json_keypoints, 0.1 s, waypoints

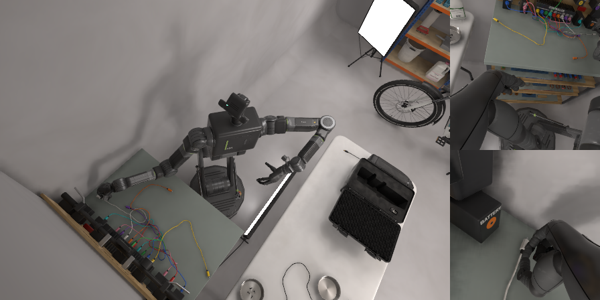R 96 -824 41, 25 -23 -94, -67 -74 0, 0, tips 17 39 106, 19 51 108, 7 43 72, -10 40 63, -21 39 57. L 235 133 258, -63 -41 -66, -71 65 27, 96, tips 15 12 123, 21 -106 124, 4 -106 125, -13 -107 122, -28 -104 102. Base. Camera 755 -456 1720, -43 24 -87, 28 95 13
{"right": {"points": [65.6, -796.6, 153.8, 102.8, -816.7, 41.0, 89.3, -831.5, 41.0], "thumb": [17.1, 39.4, 106.1], "index": [19.3, 50.7, 107.5], "middle": [6.7, 43.4, 71.7], "ring": [-9.8, 40.0, 63.4], "little": [-21.3, 39.1, 57.0]}, "left": {"points": [310.2, 182.8, 337.5, 193.9, 171.3, 273.4, 276.3, 95.6, 242.5], "thumb": [15.0, 12.0, 123.1], "index": [21.1, -105.7, 124.2], "middle": [4.0, -106.2, 125.3], "ring": [-12.5, -106.9, 121.5], "little": [-28.1, -104.4, 102.2]}, "base": [0.0, 0.0, 0.000]}

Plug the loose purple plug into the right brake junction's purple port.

{"right": {"points": [72.3, -814.8, 138.0, 109.6, -834.7, 25.2, 95.9, -849.8, 25.2], "thumb": [17.3, 41.7, 104.9], "index": [19.5, 49.5, 106.6], "middle": [6.6, 43.4, 69.5], "ring": [-9.9, 40.0, 62.3], "little": [-21.0, 39.0, 56.9]}, "left": {"points": [310.3, 181.8, 338.1, 194.3, 171.2, 273.4, 276.5, 95.4, 242.4]}, "base": [-0.2, 0.0, 0.000]}
